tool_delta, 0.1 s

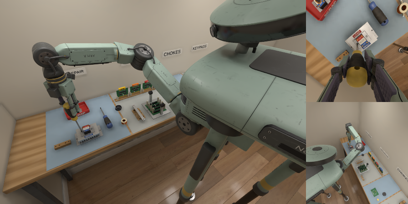R -353 434 460, 0 100 0, 99 0 -17, 30. Base. Camera 637, 2 64 77, 100 -3 0

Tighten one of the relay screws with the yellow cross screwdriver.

R501499498500500500470 B500500500
